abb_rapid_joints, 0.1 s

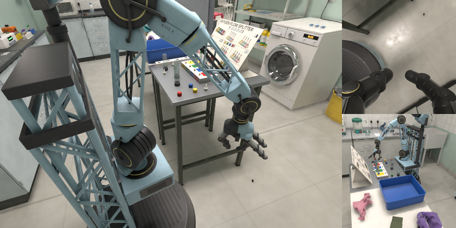R joints 57 5 37 135 7 38 20, 473 -125 674, 10 10 -99, 71 -71 0, 22, tips 0 -23 176, 30 124 157, 0 22 178, -30 125 157. Torso joints 134. Base. Camera 1 -520 1290, 32 74 -60, 90 -44 -5
MoveAbsJ [57.2,5.4,37.1,134.9,6.8,37.6,19.5], vmax, fine, tool0;
g_MoveTo 21.8;
Set_thumb [0.0,-23.3,176.2];
Set_index [30.3,124.4,157.1];
Set_middle [0.0,21.7,177.9];
Set_ring [-30.3,124.6,156.8];
Set_torso [134.4];
Set_base [0.0,0.0,0.0];

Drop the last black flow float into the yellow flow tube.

MoveAbsJ [56.5,5.0,36.3,134.8,7.2,38.0,19.1], vmax, fine, tool0;
g_MoveTo 22.0;
Set_thumb [0.0,-23.5,176.1];
Set_index [30.3,124.3,157.2];
Set_middle [0.0,21.8,177.8];
Set_ring [-30.3,124.3,157.2];
Set_torso [109.6];
